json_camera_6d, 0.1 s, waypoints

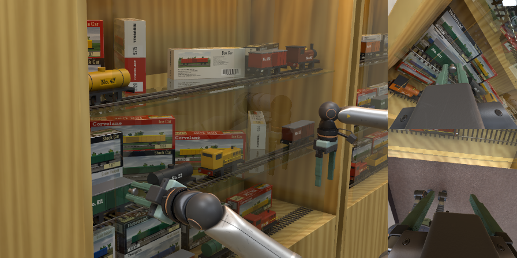R 432 167 1778, -1 97 23, 64 -17 75, 80. L -128 136 1161, -65 -7 76, 39 -88 25, 17. Camera 1647, 2 -97 -23
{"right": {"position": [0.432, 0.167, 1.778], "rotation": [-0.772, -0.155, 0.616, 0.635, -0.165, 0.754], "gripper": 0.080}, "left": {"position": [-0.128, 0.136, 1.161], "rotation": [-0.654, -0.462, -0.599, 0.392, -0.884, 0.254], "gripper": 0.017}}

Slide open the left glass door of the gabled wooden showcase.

{"right": {"position": [0.433, 0.167, 1.779], "rotation": [-0.772, -0.155, 0.616, 0.635, -0.164, 0.755], "gripper": 0.080}, "left": {"position": [-0.107, 0.132, 1.186], "rotation": [-0.662, -0.463, -0.589, 0.392, -0.884, 0.254], "gripper": 0.000}}
